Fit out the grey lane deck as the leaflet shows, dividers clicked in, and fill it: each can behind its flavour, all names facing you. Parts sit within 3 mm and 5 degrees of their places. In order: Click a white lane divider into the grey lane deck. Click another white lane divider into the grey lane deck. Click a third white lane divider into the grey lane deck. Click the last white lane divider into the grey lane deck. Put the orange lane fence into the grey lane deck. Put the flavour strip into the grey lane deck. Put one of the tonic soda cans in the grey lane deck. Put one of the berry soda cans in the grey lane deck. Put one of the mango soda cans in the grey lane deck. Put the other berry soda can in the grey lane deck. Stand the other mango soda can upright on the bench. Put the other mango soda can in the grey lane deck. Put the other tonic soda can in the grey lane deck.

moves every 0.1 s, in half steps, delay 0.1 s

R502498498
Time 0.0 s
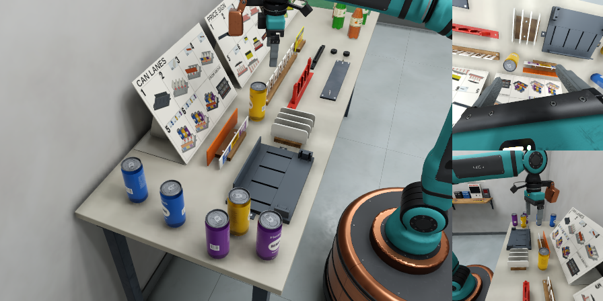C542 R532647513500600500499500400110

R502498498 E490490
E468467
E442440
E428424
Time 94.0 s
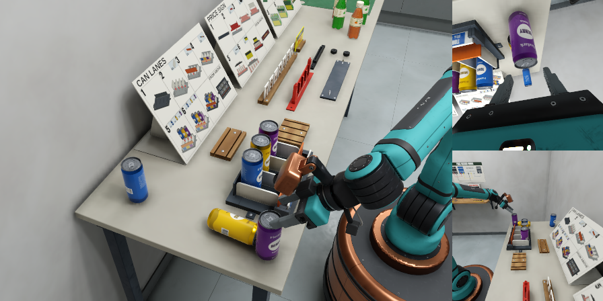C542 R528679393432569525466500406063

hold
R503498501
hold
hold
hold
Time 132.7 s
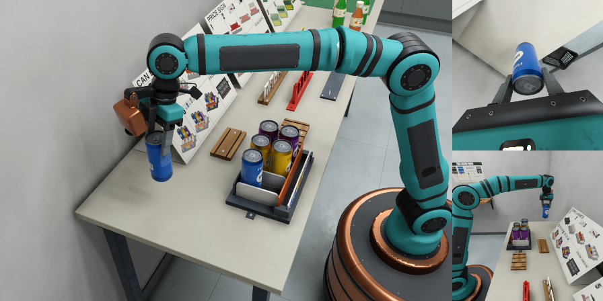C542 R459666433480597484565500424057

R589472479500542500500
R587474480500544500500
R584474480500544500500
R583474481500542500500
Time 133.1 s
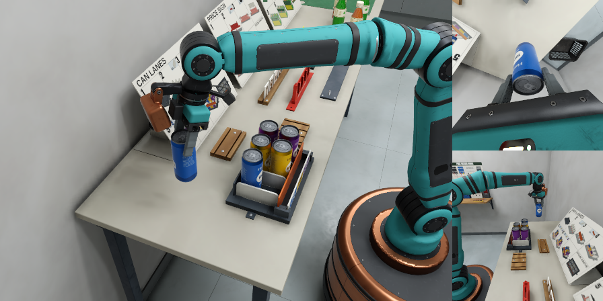C542 R475661429476597490541500409057

R581474481500542500500
R582474481500542500500
R581474481500542500500
R580474484500542500500
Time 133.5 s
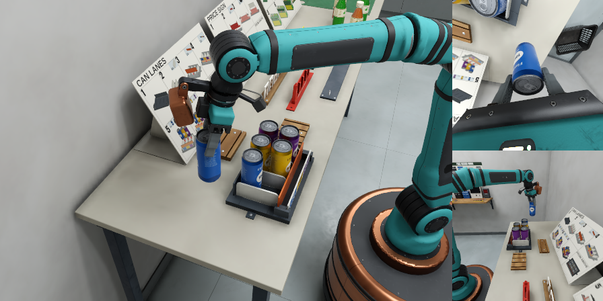C542 R490657425474597497514501401057

R578476484498542500500
R579476485498544500500
R578476487500544500500
R575474490500542500500
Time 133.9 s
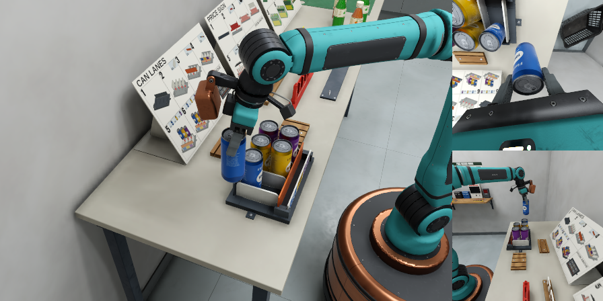C542 R505654422474597503486500401057

R574474495500542500500
R573474502500542500500
R571476510500542500500
R562476529500542500500
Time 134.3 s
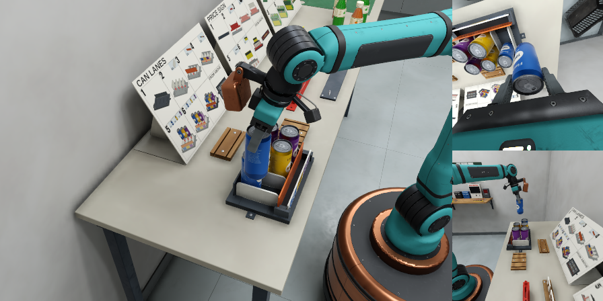C542 R518650421476596511459500409057

R550480547500542500500
R539494558500544500500
R531510559499544498500
R523532551502544499500
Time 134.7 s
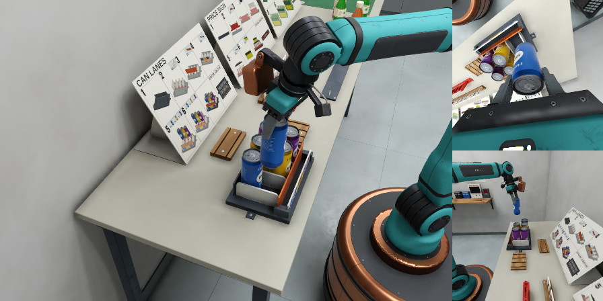C542 R527648429480597517435499424057

R518550543501542499500
R515572531501540499500
R514582524500538500500
R508582516500530500500
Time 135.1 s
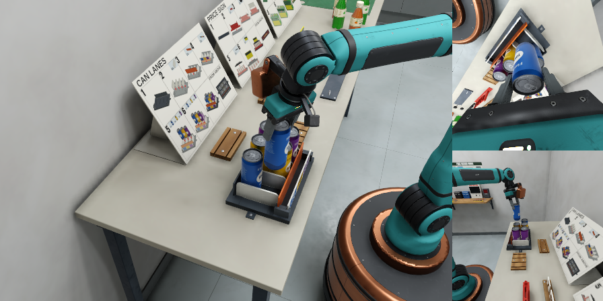C542 R530659437486597522417500445057

R506570509500522500500
R503550504500514500500
R502530501
R502512501
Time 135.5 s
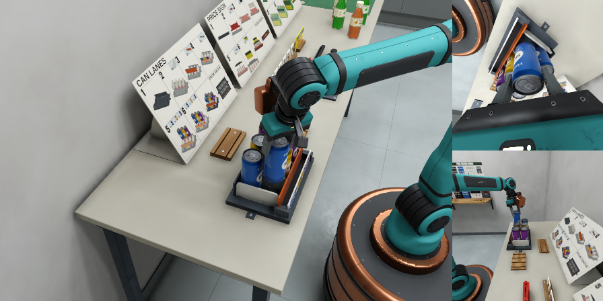C542 R531672438489597524410500457057

hold
hold
hold
R501516503
R498536504
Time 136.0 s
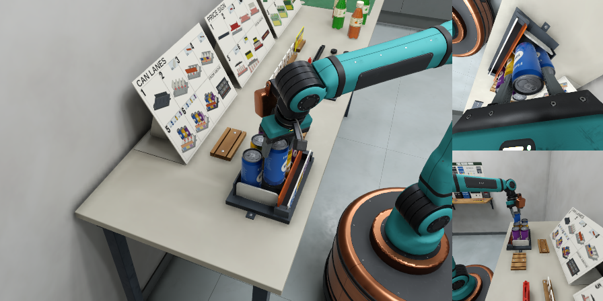C542 R531673438489597523410500457057

R498552504
R499554502
R502550501
R502544501
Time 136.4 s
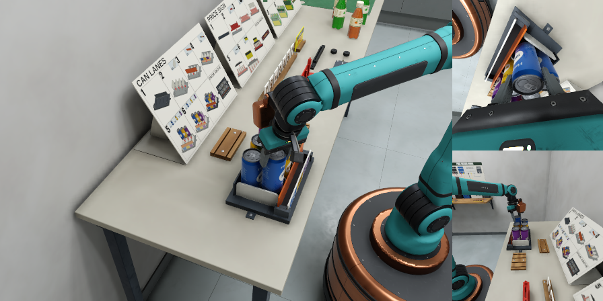C542 R530683439489597524410500457057

R502532501
R502520501
R503510499
hold
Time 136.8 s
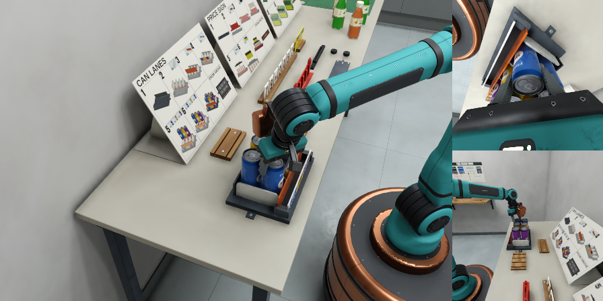C542 R530690439489597524410500457057

hold
R502498501
hold
R502496501
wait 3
R502498501500500500510
R502498501500500500506
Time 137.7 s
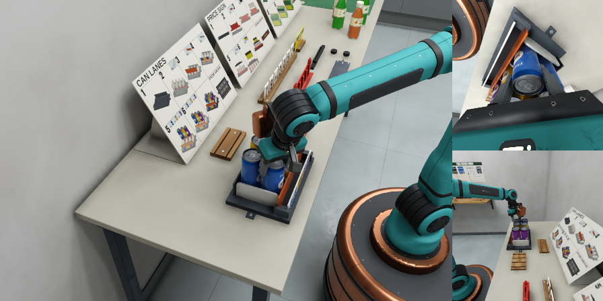C542 R530690439489597524410500457057

hold
hold
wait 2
R502470501
R502442501502500501500
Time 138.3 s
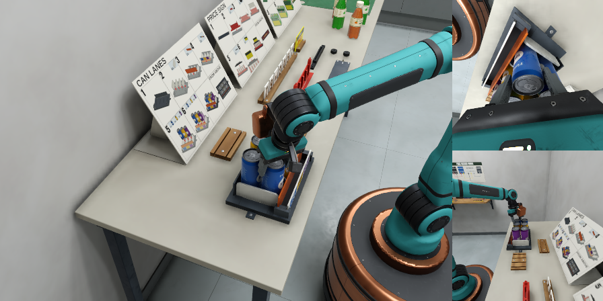C542 R530690439489597524410500457063

R505412503510496507500
R510402502521492512500
R519406502530490517500
R525418504534488517500
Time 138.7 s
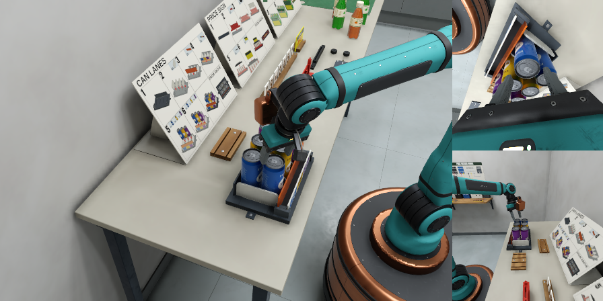C542 R531677439485595529411500455063

R530432502535486519500
R536438501535486519500
R539446497530488520500
R539454498524490517500
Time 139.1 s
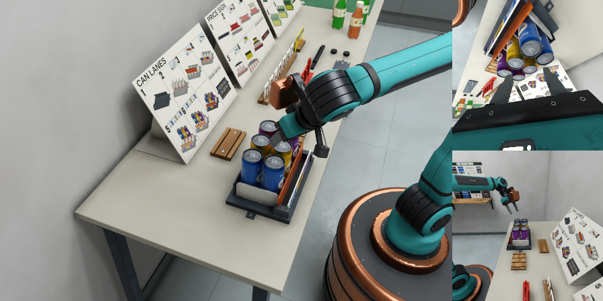C542 R536663439471583547415500448063

R533464497518494512500
R526474498512496508500
R516486498
hold
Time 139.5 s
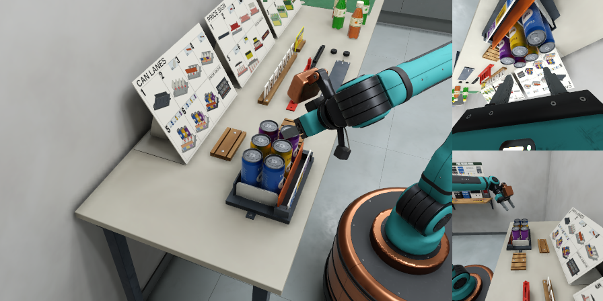C542 R542656439461573556418500443063

hold
hold
hold
R503498499
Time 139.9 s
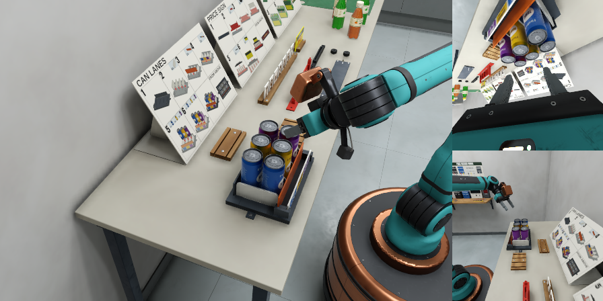C542 R543655439461573556418500443063

hold
hold
R503498499
hold
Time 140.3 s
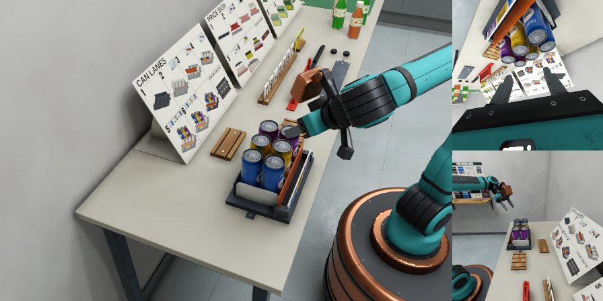C542 R543655438461573556418500443063

hold
hold
hold
hold
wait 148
done
